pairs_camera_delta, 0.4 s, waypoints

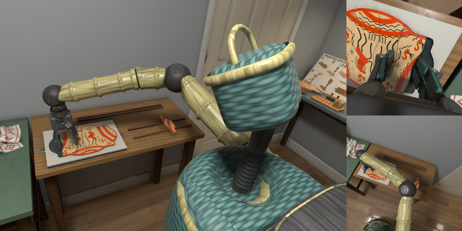R -470 114 1039, -5 82 56, -89 22 -40, 57. Base. Camera 1516, 12 -84 -53

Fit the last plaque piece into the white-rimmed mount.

position x=+9 y=-20 z=-8 rotation rx=-0.1 ry=-0.1 rz=+0.1 | base forward=+0 left=+0 turn_left=+0.0
